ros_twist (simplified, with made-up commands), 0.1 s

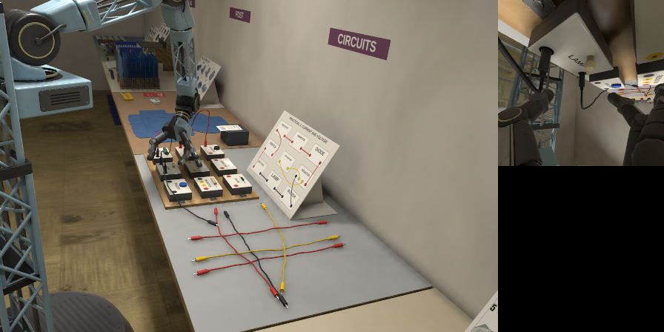R 497 -48 99, -70 -36 -61, 45 -89 1, 99, tips 0 -62 176, 30 124 157, 0 60 178, -30 125 157. Base. Camera -431 -1201 712, 72 58 -39, 65 -75 8

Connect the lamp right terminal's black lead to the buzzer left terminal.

twist: {linear: {x: 0.060, y: 0.044, z: 0.075}, angular: {x: 0.14, y: -0.22, z: -0.01}}
gripper: {position: 0.100}
thumb: {thumb_x: 0.000, thumb_y: 0.000, thumb_z: 0.000}
index: {index_x: 0.000, index_y: 0.000, index_z: 0.000}
middle: {middle_x: 0.000, middle_y: 0.000, middle_z: 0.000}
ring: {ring_x: 0.000, ring_y: 0.000, ring_z: 0.000}
cmd_vel: {linear: {x: 0.000, y: 0.000}, angular: {z: 0.00}}
